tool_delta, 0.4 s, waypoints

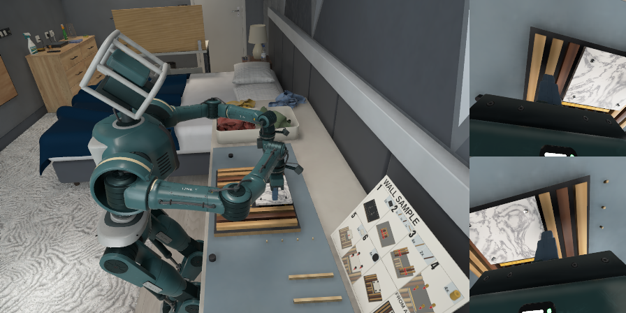R 115 758 914, 0 100 0, 3 0 -100, 0. L 109 756 1163, 0 100 0, 3 0 -100, 0. Base. Camera 858, -3 53 85, 100 5 0

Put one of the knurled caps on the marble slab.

R500500500500500500501 L500500500500500500500 B501556499
